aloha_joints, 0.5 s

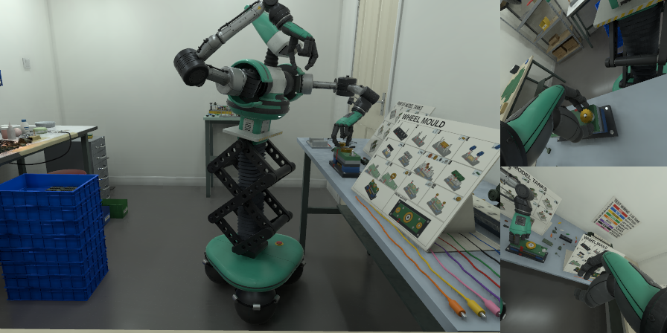R joints 73 105 -16 121 116 -89 14, 334 -344 1203, 1 0 -100, 97 26 1, 24, tips 15 27 125, 23 66 126, 6 67 125, -10 40 66, -21 39 59. L joints 97 27 -94 91 122 -73 -75, 416 -23 901, 2 0 -100, 68 74 2, 32, tips 15 -23 125, 24 -70 126, 6 -70 125, -10 -42 60, -21 -40 54. Torso joints 221. Base. Camera 743 -1418 1164, -47 84 -26, 87 49 2
[1.689, 0.465, -1.637, 1.597, 2.135, -1.267, -1.302, 0.33, 0.015, -0.023, 0.125, 0.024, -0.070, 0.126, 0.006, -0.070, 0.125, -0.010, -0.042, 0.060, -0.021, -0.040, 0.054, 1.278, 1.826, -0.288, 2.117, 2.017, -1.558, 0.252, 0.25, 0.015, 0.027, 0.125, 0.023, 0.066, 0.126, 0.006, 0.067, 0.125, -0.010, 0.040, 0.066, -0.021, 0.039, 0.059, 0.221, 0.000, 0.000, 0.000]

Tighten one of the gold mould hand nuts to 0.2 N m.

[1.937, 0.672, -1.910, 2.021, 1.659, -0.670, -0.060, 0.34, 0.016, -0.023, 0.125, 0.024, -0.071, 0.126, 0.006, -0.070, 0.125, -0.010, -0.040, 0.065, -0.021, -0.040, 0.058, 1.277, 1.823, -0.284, 2.116, 2.015, -1.562, 0.253, 0.25, 0.015, 0.027, 0.125, 0.023, 0.066, 0.126, 0.006, 0.066, 0.125, -0.010, 0.040, 0.066, -0.021, 0.039, 0.059, 0.221, 0.000, 0.000, 0.000]
